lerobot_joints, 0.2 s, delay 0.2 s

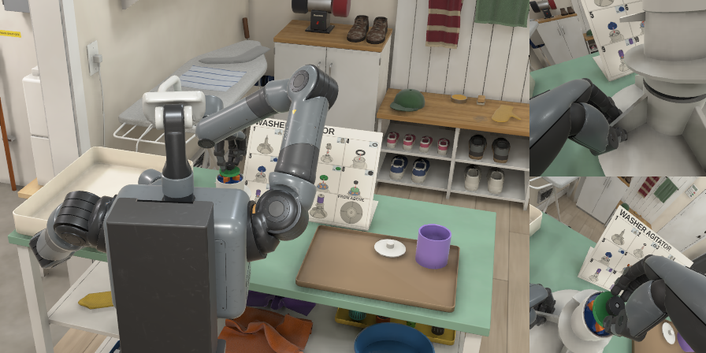R joints 136 45 -120 114 92 -66 114, 568 -35 259, -1 -1 -100, 89 -45 0, 33, tips 17 23 123, 26 71 124, 6 72 124, -13 41 66. L joints 31 38 -39 102 53 -54 37, 597 39 39, -15 -44 -88, -94 34 -1, 0, tips 17 -39 122, 24 -54 124, 6 -55 124, -13 -55 120. Torso joints 611. Base. Camera -1220 -272 1161, 88 7 -46, 8 -100 1
{"right_j1.pos": 135.8, "right_j2.pos": 44.9, "right_j3.pos": -119.6, "right_j4.pos": 114.1, "right_j5.pos": 92.1, "right_j6.pos": -65.9, "right_j7.pos": 114.0, "right_grip.pos": 34, "right_thumb_x.pos": 16.7, "right_thumb_y.pos": 22.5, "right_thumb_z.pos": 123.3, "right_index_x.pos": 25.8, "right_index_y.pos": 71.3, "right_index_z.pos": 124.2, "right_middle_x.pos": 5.6, "right_middle_y.pos": 71.9, "right_middle_z.pos": 124.2, "right_ring_x.pos": -13.2, "right_ring_y.pos": 40.7, "right_ring_z.pos": 66.1, "left_j1.pos": 31.5, "left_j2.pos": 38.1, "left_j3.pos": -39.3, "left_j4.pos": 102.1, "left_j5.pos": 52.9, "left_j6.pos": -54.2, "left_j7.pos": 36.9, "left_grip.pos": 0, "left_thumb_x.pos": 16.8, "left_thumb_y.pos": -38.8, "left_thumb_z.pos": 122.4, "left_index_x.pos": 24.1, "left_index_y.pos": -54.3, "left_index_z.pos": 124.3, "left_middle_x.pos": 5.6, "left_middle_y.pos": -54.8, "left_middle_z.pos": 124.0, "left_ring_x.pos": -13.3, "left_ring_y.pos": -54.9, "left_ring_z.pos": 120.1, "t1.pos": 610.5, "forward.pos": 0.0, "left.pos": 0.0, "turn_left.pos": 0.0}

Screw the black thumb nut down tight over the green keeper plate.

{"right_j1.pos": 130.7, "right_j2.pos": 61.4, "right_j3.pos": -120.5, "right_j4.pos": 121.0, "right_j5.pos": 83.0, "right_j6.pos": -38.2, "right_j7.pos": 67.5, "right_grip.pos": 34, "right_thumb_x.pos": 16.9, "right_thumb_y.pos": 21.9, "right_thumb_z.pos": 123.4, "right_index_x.pos": 25.7, "right_index_y.pos": 71.4, "right_index_z.pos": 124.1, "right_middle_x.pos": 5.6, "right_middle_y.pos": 72.0, "right_middle_z.pos": 124.2, "right_ring_x.pos": -13.3, "right_ring_y.pos": 40.7, "right_ring_z.pos": 66.3, "left_j1.pos": 31.5, "left_j2.pos": 38.0, "left_j3.pos": -39.4, "left_j4.pos": 101.8, "left_j5.pos": 52.9, "left_j6.pos": -54.3, "left_j7.pos": 36.9, "left_grip.pos": 0, "left_thumb_x.pos": 23.4, "left_thumb_y.pos": -78.2, "left_thumb_z.pos": 98.1, "left_index_x.pos": 22.2, "left_index_y.pos": -29.1, "left_index_z.pos": 110.5, "left_middle_x.pos": 5.6, "left_middle_y.pos": -41.6, "left_middle_z.pos": 117.2, "left_ring_x.pos": -13.3, "left_ring_y.pos": -49.2, "left_ring_z.pos": 117.4, "t1.pos": 611.1, "forward.pos": 0.0, "left.pos": 0.0, "turn_left.pos": 0.0}
